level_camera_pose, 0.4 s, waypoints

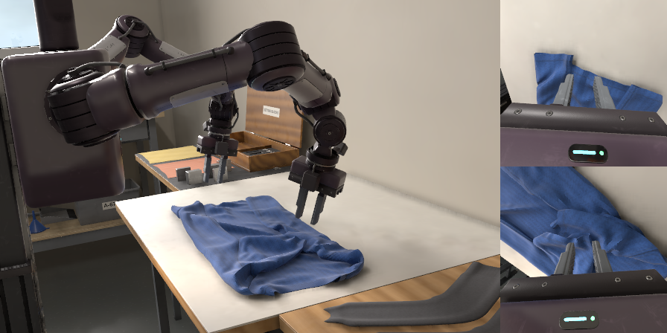R 96 400 1214, -26 95 17, 83 31 -47, 27. L -140 405 1640, -22 97 -9, 90 23 37, 31. Base. Camera 1307, -2 22 97, 100 8 0
R524600554474595517583531453027 L465601660478597491590523537031 B500500500

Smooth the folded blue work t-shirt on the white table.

R521598565491599505590511458027 L480599660495600498592505538031
